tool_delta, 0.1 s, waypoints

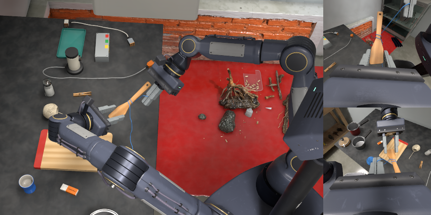R -6 1195 811, -60 64 -47, -62 0 78, 0. L -107 1270 811, 69 47 55, 63 -1 -78, 38. Camera 2309, 3 83 55, 100 -3 0

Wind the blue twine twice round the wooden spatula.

R518578496500501500502 L500500500501499499490
